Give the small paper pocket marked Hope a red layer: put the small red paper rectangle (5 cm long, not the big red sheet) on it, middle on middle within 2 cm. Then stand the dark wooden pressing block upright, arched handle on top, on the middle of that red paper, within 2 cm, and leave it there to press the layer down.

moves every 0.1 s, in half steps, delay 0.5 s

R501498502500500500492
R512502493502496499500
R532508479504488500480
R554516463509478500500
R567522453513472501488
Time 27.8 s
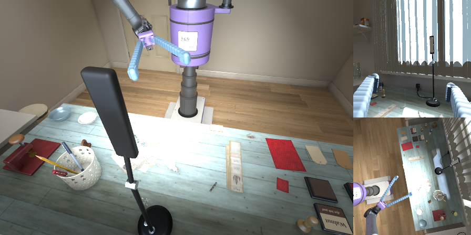C542 R483572400530507405405515471190e414467469

R573524448519470503500
R572524451526472504488
R568522455529474507500
R564522457530476509490
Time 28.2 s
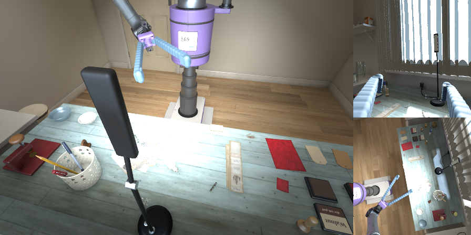C542 R490574395538510408408516464168e420463465

R561522456533482512500
R560520458535486515489
R561518460536488517500
R558520459535492520489
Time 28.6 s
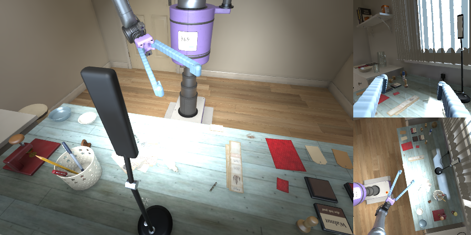C542 R505580384557524422418522447144e437447456

R556520458534498522500
R558518459532504523489
R559518461530508524500
R558520457529512527489
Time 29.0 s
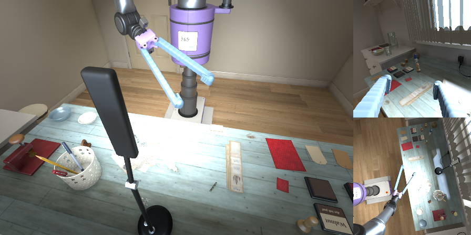C542 R517585375564543436423529443123e453434452

R557520455525516528500
R558518457521520528489
R558518457517522528500
R559518456512526527489
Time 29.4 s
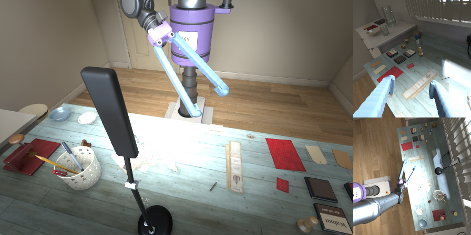C542 R529590365557566451420532449101e478419449

R557516455505528526500
R552514460502526523500
R546514466500524520495
R539508465496522515500
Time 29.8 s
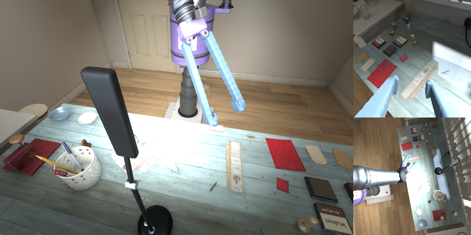C542 R542595355538583460410524464078e505411447

R534506472495518513500
R532502473493516510500
R535504469491518510500
R543508459488522512500
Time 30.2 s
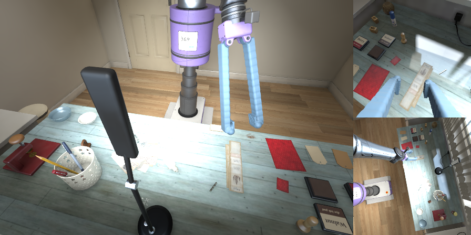C542 R555601346513590459401508485062e535413446

R556514454481526513500
R563518448477528512500
R568518446474528511500
R567522444471528508500
